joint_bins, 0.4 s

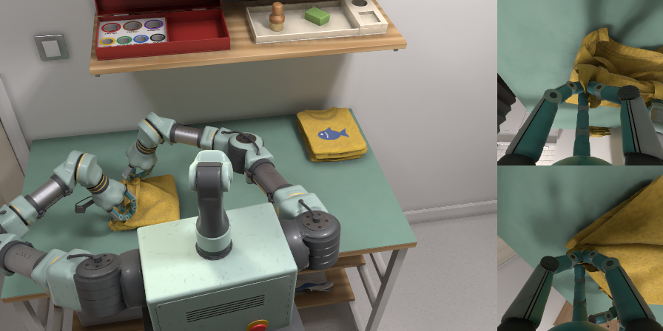R joints 80 -4 -85 54 -124 76 25, 628 146 849, 23 35 -91, -94 -15 -30, 2, tips 0 -3 146, 4 6 147, -14 7 143. L joints 65 49 -67 110 -122 93 66, 470 173 850, 4 -39 -92, 79 58 -21, 7, tips 0 20 143, 7 4 146, -7 3 147. Torso joints 314. Base. Camera -544 93 1993, 69 -19 -70, -26 -97 1

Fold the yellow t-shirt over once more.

129 117 124 111 128 132 124 44 128 128 128 128 128 128 128 128 128 115 134 137 121 144 114 113 51 128 128 128 128 128 128 128 128 128 128 128 128 128
